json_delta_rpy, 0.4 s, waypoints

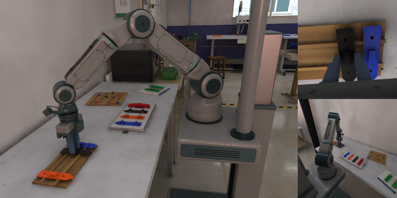R 549 294 34, -1 -1 -100, 0 -100 1, 26. Base. Camera 127 945 499, 18 -92 -36, -98 -18 -3

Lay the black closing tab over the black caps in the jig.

{"arm": {"position": {"x": -0.5, "y": 0.0, "z": -1.8}, "rotation": {"roll": 0.0, "pitch": -0.1, "yaw": 0.0}, "grip": 0.00}}
